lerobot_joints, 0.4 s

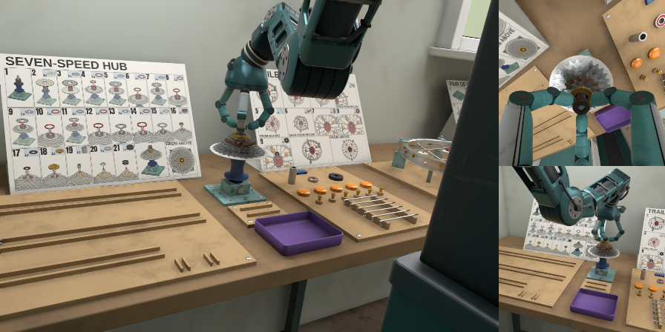R joints 25 31 79 30 -82 133, 562 -165 148, 0 0 -100, -91 -43 0, 29, tips 0 -23 136, 20 11 136, -20 11 136. Torso joints 776. Base. Camera -198 317 367, 79 -53 -32, -52 -84 11
{"j1.pos": 24.9, "j2.pos": 30.5, "j3.pos": 78.7, "j4.pos": 29.7, "j5.pos": -82.3, "j6.pos": 133.1, "grip.pos": 20, "thumb_x.pos": 0.0, "thumb_y.pos": -23.0, "thumb_z.pos": 136.1, "index_x.pos": 19.8, "index_y.pos": 11.4, "index_z.pos": 136.3, "middle_x.pos": -19.8, "middle_y.pos": 11.4, "middle_z.pos": 136.0, "t1.pos": 776.2, "forward.pos": 0.0, "left.pos": 0.0, "turn_left.pos": 0.0}

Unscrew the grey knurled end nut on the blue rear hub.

{"j1.pos": 20.6, "j2.pos": 26.9, "j3.pos": 85.2, "j4.pos": 8.4, "j5.pos": -73.2, "j6.pos": 168.1, "grip.pos": 13, "thumb_x.pos": 0.0, "thumb_y.pos": -19.1, "thumb_z.pos": 135.1, "index_x.pos": 15.2, "index_y.pos": 8.9, "index_z.pos": 135.0, "middle_x.pos": -15.1, "middle_y.pos": 8.9, "middle_z.pos": 134.7, "t1.pos": 776.3, "forward.pos": 0.0, "left.pos": 0.0, "turn_left.pos": 0.0}
